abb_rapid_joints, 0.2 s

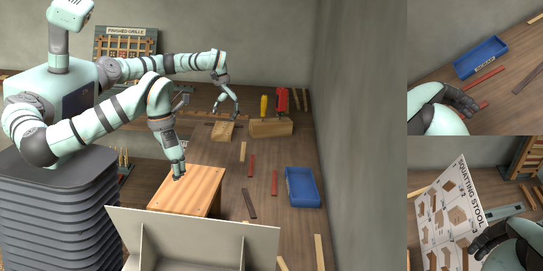R joints 84 66 -43 83 129 -133 133, 561 -290 353, -17 43 -89, 62 -65 -44, 29, tips 13 19 104, 18 60 105, 3 61 105. L joints 55 77 -30 102 115 -105 93, 505 322 254, -26 -33 -91, -89 -29 36, 55, tips 13 -5 105, 17 -73 106, 3 -73 105. Torso joints 239. Base. Camera 942 -1227 893, -29 87 -41, 95 32 2
T_ROB_R: MoveAbsJ [83.5,65.8,-43.3,82.8,129.3,-133.4,133.1], vmax, fine, tool0;
T_ROB_R: g_MoveTo 29.1;
T_ROB_R: Set_thumb [12.9,18.8,103.8];
T_ROB_R: Set_index [17.6,59.7,104.9];
T_ROB_R: Set_middle [3.4,61.4,104.6];
T_ROB_L: MoveAbsJ [55.1,76.6,-30.1,102.1,114.8,-104.7,93.0], vmax, fine, tool0;
T_ROB_L: g_MoveTo 55.0;
T_ROB_L: Set_thumb [12.7,-5.3,104.8];
T_ROB_L: Set_index [17.5,-72.5,105.6];
T_ROB_L: Set_middle [3.1,-73.3,105.3];
Set_torso [239.2];
Set_base [0.0,0.0,0.0];

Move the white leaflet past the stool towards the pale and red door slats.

T_ROB_R: MoveAbsJ [87.1,64.4,-47.1,73.4,129.8,-136.0,135.7], vmax, fine, tool0;
T_ROB_R: g_MoveTo 34.9;
T_ROB_R: Set_thumb [12.9,15.8,104.7];
T_ROB_R: Set_index [17.6,62.9,105.7];
T_ROB_R: Set_middle [3.4,63.7,105.8];
T_ROB_L: MoveAbsJ [52.9,79.4,-27.0,95.6,117.0,-104.9,84.3], vmax, fine, tool0;
T_ROB_L: g_MoveTo 55.1;
T_ROB_L: Set_index [18.3,-72.9,105.4];
T_ROB_L: Set_middle [3.2,-73.2,105.2];
Set_base [-0.1,0.1,0.0];
